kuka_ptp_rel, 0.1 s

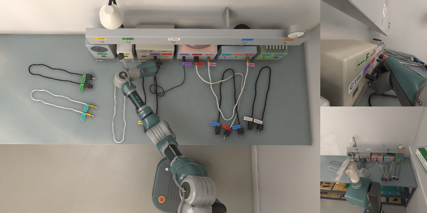R joints 30 28 36 50 -66 -95 123, 322 -715 890, -21 -59 -78, -89 -21 40, 8, tips 15 31 124, 15 64 125, 6 44 74, -10 41 66, -22 39 59. Torso joints 759. Base. Camera 224 -318 2125, 2 -13 -99, -98 -18 0

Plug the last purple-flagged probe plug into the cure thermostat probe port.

GRIP(2.2)
SET_thumb({thumb_x 0.1, thumb_y 1.5, thumb_z 0.0})
SET_index({index_x 1.1, index_y -1.6, index_z 0.1})
